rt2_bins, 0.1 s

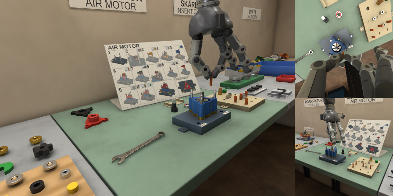R 483 -57 162, -4 -8 -100, -47 -88 9, 0, tips 0 -12 175, 30 97 176, 0 9 178, -30 96 176. Base. Camera 180 424 250, 76 -58 -28, -62 -78 -7

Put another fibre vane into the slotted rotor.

0 129 134 121 128 128 127 254 128 128 128 128 128 128 128 128 128 128 128 128 128 128 128
